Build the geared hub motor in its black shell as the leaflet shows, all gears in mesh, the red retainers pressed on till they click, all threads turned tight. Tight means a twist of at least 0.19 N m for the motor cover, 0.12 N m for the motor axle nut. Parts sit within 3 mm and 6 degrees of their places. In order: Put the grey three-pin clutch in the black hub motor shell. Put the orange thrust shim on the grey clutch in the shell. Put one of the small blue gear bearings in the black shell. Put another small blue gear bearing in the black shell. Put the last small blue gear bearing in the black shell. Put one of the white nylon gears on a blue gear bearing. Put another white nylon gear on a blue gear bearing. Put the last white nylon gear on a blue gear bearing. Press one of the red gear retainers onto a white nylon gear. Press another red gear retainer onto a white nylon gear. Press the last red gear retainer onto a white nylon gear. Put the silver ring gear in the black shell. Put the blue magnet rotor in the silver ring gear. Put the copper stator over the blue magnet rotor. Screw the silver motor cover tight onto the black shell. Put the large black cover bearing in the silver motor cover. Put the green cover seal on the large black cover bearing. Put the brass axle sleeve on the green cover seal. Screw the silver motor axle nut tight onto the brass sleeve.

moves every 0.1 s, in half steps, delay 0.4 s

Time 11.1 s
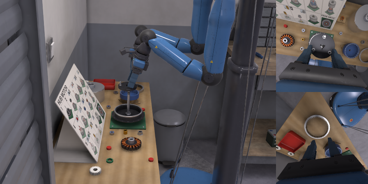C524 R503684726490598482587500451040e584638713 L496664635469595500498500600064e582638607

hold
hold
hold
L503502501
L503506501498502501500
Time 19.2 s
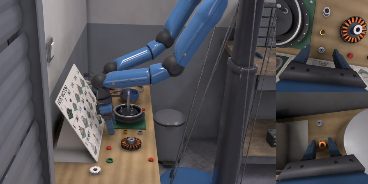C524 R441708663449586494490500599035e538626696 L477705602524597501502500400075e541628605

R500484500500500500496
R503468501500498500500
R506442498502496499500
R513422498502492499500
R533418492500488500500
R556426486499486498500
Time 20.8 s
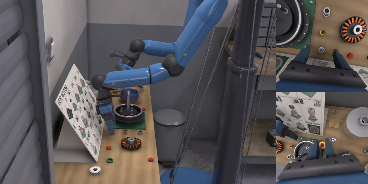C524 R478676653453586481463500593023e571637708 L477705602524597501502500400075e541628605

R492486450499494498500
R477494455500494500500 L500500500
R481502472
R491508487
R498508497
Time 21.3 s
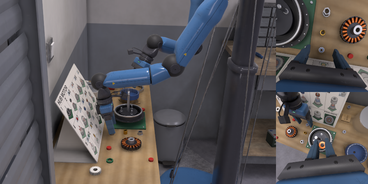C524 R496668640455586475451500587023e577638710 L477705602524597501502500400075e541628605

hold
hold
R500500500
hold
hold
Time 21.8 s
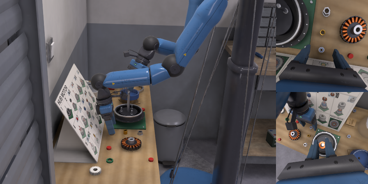C524 R492669633456586474448500586023e572637705 L477705602524597501502500400075e541628605

R500504500
R500508500
R500510500
R500510500
R500514500
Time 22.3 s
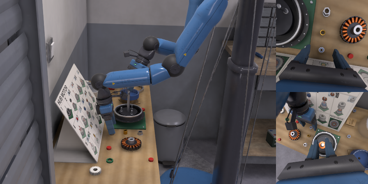C524 R492669633456586474449500586023e572637705 L477705602524597501502500400075e541628605

R500516500
R500514500
R500508500
hold
hold
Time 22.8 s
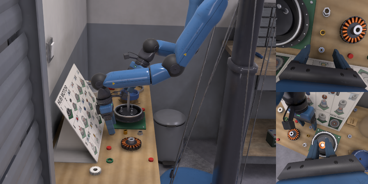C524 R492672633456586474449500586023e572637706 L477705602524597501502500400075e541628605

R500500500
hold
L500500500500500500462
hold
hold
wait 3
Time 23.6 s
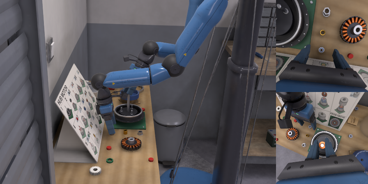C524 R492675633456586474449500586023e573637706 L477705602524597501502500400075e541628605

hold
hold
R501502502
R501510502 L500506500
R500522500 L500514500
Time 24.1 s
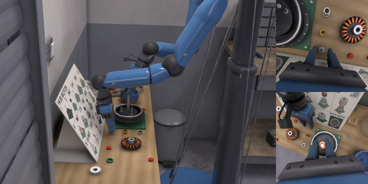C524 R492674633456586474449500586023e573637706 L477705602524597501502500400037e541628605

R500534500 L500520500
R500544500 L500522500
R500554500 L501518502
R502562499 L501512502
R503554501 L500506500
R500540500
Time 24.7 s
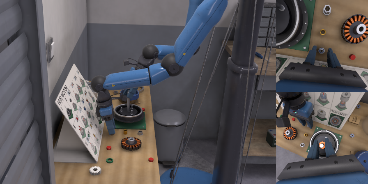C524 R492681634456586474449500586023e573637706 L477708602524597501502500400037e540628605

R500528500
R500518500
R500512500
R500508500
hold
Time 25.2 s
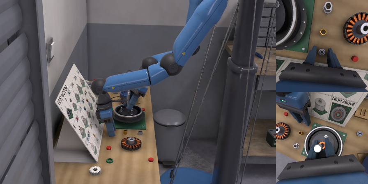C524 R492694634456586474449500586023e573638707 L477711602524597501502500400037e539627605

hold
R501500502500500500510 L500500500500502500462
R500500500500500500509
hold
hold
hold
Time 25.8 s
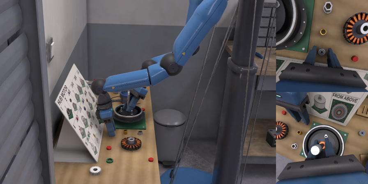C524 R492697633456586474449500586023e573637706 L477711602524597501502500400037e539627605

hold
R503498501 L500498500
R507488503499502498500 L500488500500498500500
R513476508498506497500 L501474502500496500500
R526466521497516492500 L505458507500492500500
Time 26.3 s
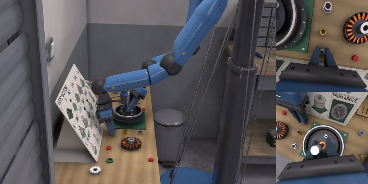C524 R492697634456586474449500586032e573637706 L477711602524597500501500400020e539627605

R538466537498530487500 L509444516500484500500
R544484560496546481500 L518440536500474500500
R542502583496560476500 L527444557500468500500
R528510600496574473500 L530458574500464500500
R506512608497584475500 L526470587501462497500
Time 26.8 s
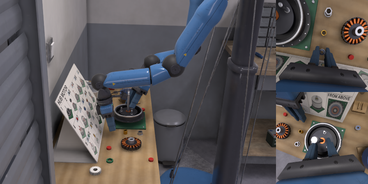C524 R496692637458587476457504590032e575638709 L478704603524597502506500400020e541628605

R482504607501590477500 L519480587501464497500
R461492602504590481500 L514486580502470499500
R447482592508584487500 L510492564502480499500
R440474583512576492500 L506496547502488499500
R442472567509560496500 L502502528502492499500
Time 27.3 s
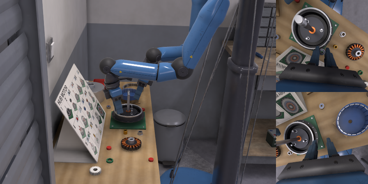C524 R503692662470595497523511597032e582638716 L484691621522597508538500407020e551633609

R451474553508544497500 L501506512
R466482538506528498500 L502506503
R479490522503514501500
R490494510501506502500 L500502500
L500500500
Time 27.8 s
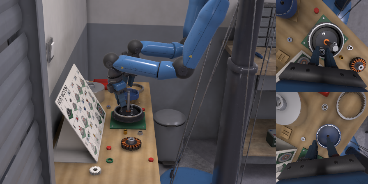C524 R489686684485597519580501560032e571637709 L486691635521597512551500414020e553633612

hold
R500500500
hold
L500502500
L502506499
L503510501
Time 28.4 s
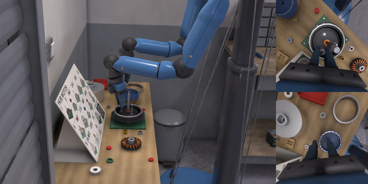C524 R485684689487597522586500551032e566637708 L486691635521597512551500414020e553633612

L501510502
L500512500
L500514500
L500514500
L500514500
L500510500
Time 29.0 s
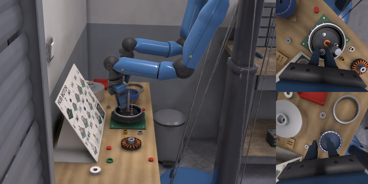C524 R485684689487597522586500551032e566637708 L487693635521597512551500414020e553633612

L500506500
hold
L500500500
hold
hold
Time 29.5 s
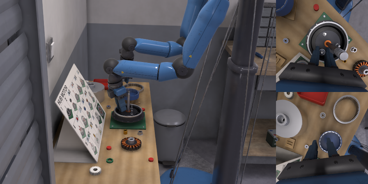C524 R485684689487597522586500551032e566637708 L487697635521597512551500414020e552633612

R500498500500500500506 L500500500500500500517
hold
R500500500
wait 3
R497502495 L501494497
R490508482 L499486496498498501500
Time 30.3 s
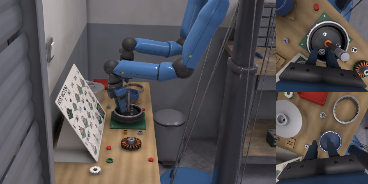C524 R485684689487597522586500551033e566637708 L487697635521597512551500414030e552633612

R474520467504500502500 L503476486493494505500
R454536451508500504500 L511466473490486510500
R442546440512500506500 L523464455483474517500
R440550434517500510500 L533468438474462523500
R449548440515500511500 L543474432471456525500
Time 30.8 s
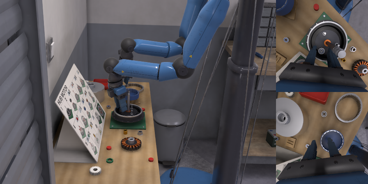C524 R484685687487597522586500551038e564636707 L486696634521597512551500414037e553633612

R466544458510500508500 L546480432472458527500
R482536478506500505500 L543486443477466523500
R494524492 L541490457484474516500
R499514498 L533492474491482511500
R500508500 L524494489495490506500
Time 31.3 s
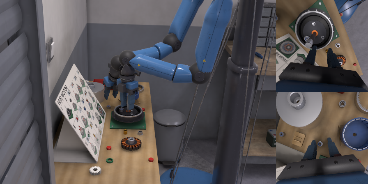C524 R470698671481592534586499551038e548629694 L493687621502600496573496432037e570637609

L514498495497496502500
L505500497
hold
hold
hold
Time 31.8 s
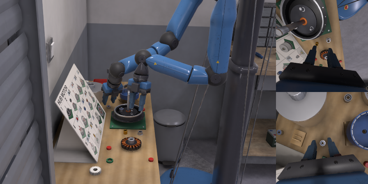C524 R467704669479591536586500551038e543626689 L503684611490598482587500451037e587638606

R501506502
R499514503
R498520501
R498524501
R501520502
R501512502
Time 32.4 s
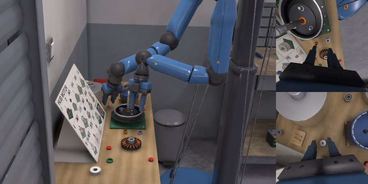C524 R467705668479591536586500551038e543626689 L504684611490598482587500451037e587638606

R500504500
hold
hold
R502500499500498500462
hold
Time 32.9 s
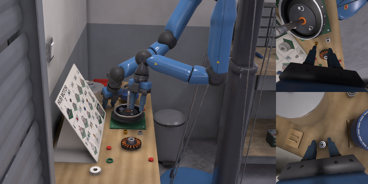C524 R467710669479591536586500551038e541624688 L504684611490598482587500451037e587638606

hold
hold
hold
hold
R500496500500502500500
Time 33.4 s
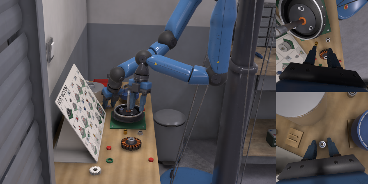C524 R467710669478591536586500551030e541625688 L504684611490598482587500451037e587638606

R500486500498506501500 L499494498500502500500
R500472500495514506500 L495488493501506502500
R503458501485534513500 L489478488501510504500
R504446499475554517500 L486468483499516506500
R509442496470568520500 L481456479498526508500
R514444495469576522500 L477448477499536513500
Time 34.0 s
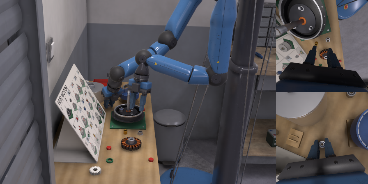C524 R467709669479591536587501550021e541625688 L503684610490598482587500450037e587638606

R520450494466582518500 L473440475499546516500
R523454491465584517500 L469434473495554518500
R526460489466582514500 L469434473490556521500
R525464487466582511500 L467434474487556524500
R525464487467584508500 L469436476486552522500
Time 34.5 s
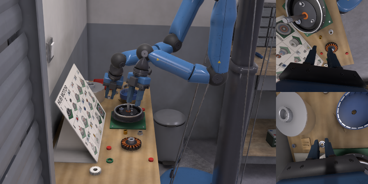C524 R469696668479594527598521505021e549630695 L499675606481597485577505436037e588638606

R525464487465586505500 L470440474485544520500
R524466486465586502500 L473446475485536517500
R521466485467586498500 L475454478489530515500
R521466485468586496500 L480462482492522510500
R519464485467584494500 L485470486493514507500
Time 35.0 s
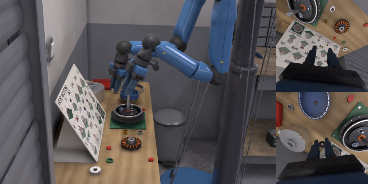C524 R476683665480598509559519421021e556634700 L490656598455589495529509405037e588638607

R517462483467584491500 L489480491496508505500
R516462481468586488500 L494486495497504502500
R516460481468586486500
R515460480469584483500 L500498500
R517458479469582480500
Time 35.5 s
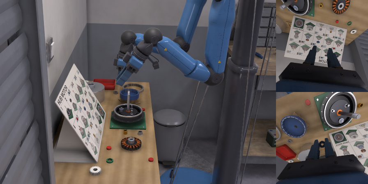C524 R482674661482598494489492401021e560635703 L484644593444583499504502400037e583638607

R518456478469582476500
R523456477469582473500 L500500500
R526454475471578472500
R526456475475568474500
R524462479481556476500
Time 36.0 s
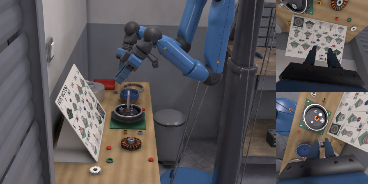C524 R486663656484596478419474447021e562636704 L483642592443582499501500400037e582638606

R519472485487538485500
R512482489492520491500
R507492495497508495500
R502496499
hold
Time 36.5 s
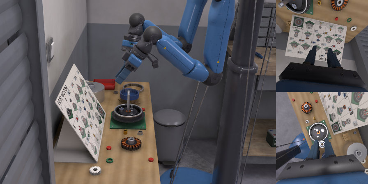C524 R493650649486592462403495524021e563636704 L483642592443582499501500400037e582638606

hold
L500500500
R500506500e501506502 L500506500e500506500
R500518500e501518502 L500516500e500518500
R501530502e500530500 L500528500e500530500
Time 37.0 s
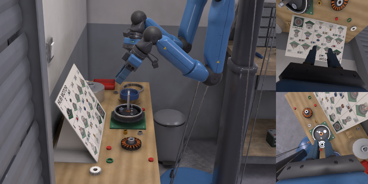C524 R495648647486591461406500533021e563636704 L483642592443582499501500400037e582638606

R500538500e501538502 L500540500e503538501
R500548500e504542502 L500548500e508540502
R500548500e504542502 L500546500e506540501
R500544500e501540502 L500542500e503540501
R500536500e500540500 L500538500e500540500
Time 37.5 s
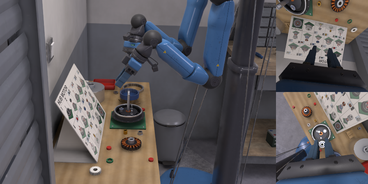C524 R495653647486591461406500533021e563639704 L483647592443582499501500400037e582642606

R500536500e500540500 L500538500e500540500
R500538500e500540500 L500538500e500540500
R500540500e500540500 L500540500e503540501
R500540500e500540500 L500540500e503540501
R502538499e500540500 L502538499e500540500
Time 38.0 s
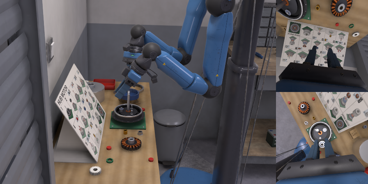C524 R495665647486591461406500533021e564651705 L483660592443582499501500400037e583653607

R502536499e500540500 L502536499e500540500
R500538500e500540500 L500538500e500540500
R500538500e500540500 L500538500e500540500
R500538500e500540500 L501538502e500540500
R500538500e500540500 L500536500e500540500
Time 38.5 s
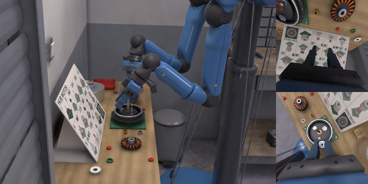C524 R495675647486591461406500533021e564662705 L483670592443582499501500400037e583664607

R501530502e496538498 L500532500e494540499
R501518502e493532497 L500520500e492534498
R500508500
hold
hold
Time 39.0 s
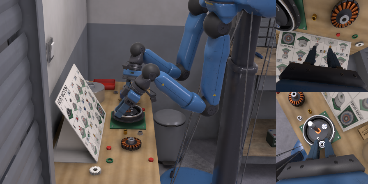C524 R495686647486591461406500533021e564673705 L483681592443582499501500400037e583675607

hold
hold
R505498487
R509498474499504498500
R510500472499516498500
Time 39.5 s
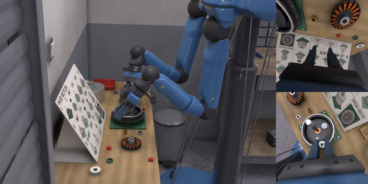C524 R495689647486591461406500533021e563677704 L483683592443582499501500400037e581679606

R511502473500528500500
R507506483498524501500
R504510495498514501500
R500508500
R500504500
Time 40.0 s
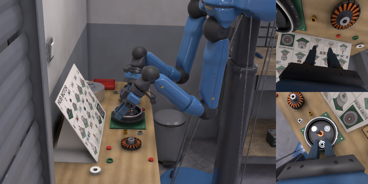C524 R496689643484591461408501539021e563677703 L483683592443582499501500400037e581679606

hold
hold
hold
R500504500
R499508498
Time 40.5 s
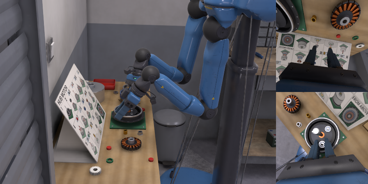C524 R497691641479590463413500550021e566677703 L483683592443582499501500400037e581679606

R499510498
R500510500
R501512502
R501514502
R500520500
R499520498
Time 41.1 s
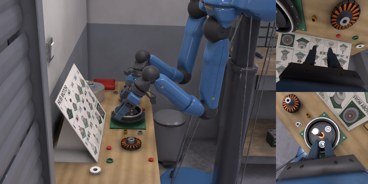C524 R497692640479590463413500550021e566678704 L483683592443582499501500400037e581679606

R499518498
R499520498
hold
hold
R499506498
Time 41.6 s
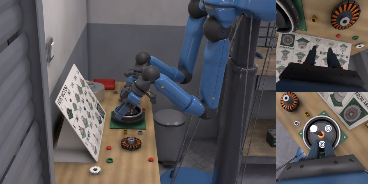C524 R498694641478590462413500550021e567678705 L483683592443582499501499400037e582679606

hold
hold
R500498500500500500539
hold
R500500500
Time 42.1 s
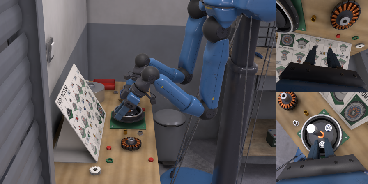C524 R497697640479591463413500550021e568678705 L483683592443582499501500400037e581679606

hold
hold
hold
R501498502 L499500503
R500490507500502500500 L500496514
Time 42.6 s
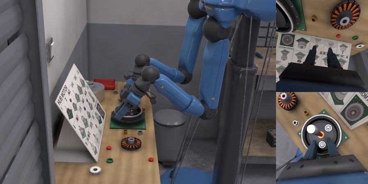C524 R497697640479591463413500550043e568678705 L483683592443582499501500400037e581679606

R499482516 L499488530502500499500
R486478539502506499500 L498478557501498497500
R471478564502512496500 L495470584501498497500
R456482581502518496500 L486472602501496494500
R445486594503522498500 L475478612502496492500
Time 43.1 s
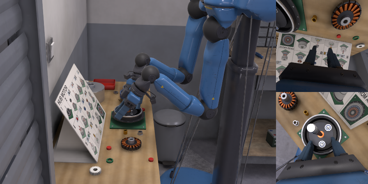C524 R497697641479591463413500550060e568678705 L483683592443582499501500400037e582679606

R442492599503526498500 L465488614503496491500
R441494601504530495500 L458498612503494491500
R441494601504532495500 L451506609502494492500
R441494601505534497500 L445510606502496492500
R442498603503536498500 L440516603502496489500
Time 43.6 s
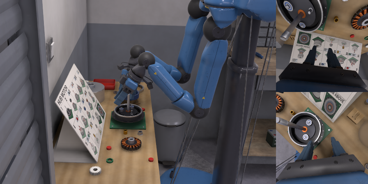C524 R490691657477591467419501559060e565678707 L481677613446584498504500400037e571679608

R442498603504536499500 L436520598503494491500
R442500603504536499500 L432522595502494492500
R443502605503536501500 L427524592502494492500
R443506605503534501500 L420524585503494493500
R445508604503534501500 L416526572503496493500
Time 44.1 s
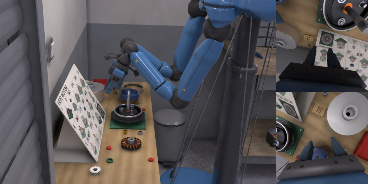C524 R472689688472593478443503582060e557676711 L466678647455589496510500401037e551673622

R443512600502532503500 L414524545503496493500
R438516596502530503500 L415520515
R430522589501526502500 L418518479503498498500
R425528578501524504500 L424520450502498496500
R422532566501518504500 L439528440
